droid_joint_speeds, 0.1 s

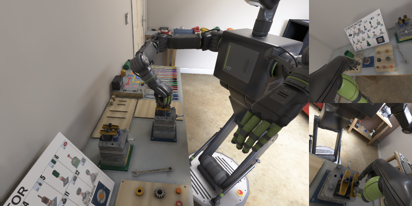R joints 87 27 -90 79 126 -86 -88, 442 -64 178, -1 1 -100, -73 68 1, 9, tips 15 29 124, 15 64 126, 6 43 74, -10 40 66, -21 39 60. L joints 54 71 -15 123 76 -102 37, 405 345 339, 0 0 -100, -100 0 0, 96, tips 15 12 123, 21 -106 124, 4 -106 125, -13 -107 122, -28 -104 102. Torso joints 445. Base. Camera 780 530 652, -36 -74 -56, -90 43 2

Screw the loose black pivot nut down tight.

[0.02, -0.02, -0.02, -0.01, -0.02, -0.03, 0.00, 0.91, 0.000, 0.000, 0.000, 0.000, 0.000, 0.000, 0.000, 0.000, 0.000, 0.000, 0.000, 0.000, 0.000, 0.000, 0.000, 0.00, 0.00, 0.00, 0.00, 0.00, 0.00, 0.00, 0.00, 0.000, 0.000, 0.000, 0.000, 0.000, 0.000, 0.000, 0.000, 0.000, 0.000, 0.000, 0.000, 0.000, 0.000, 0.000, 0.000, 0.000, 0.000, 0.00]
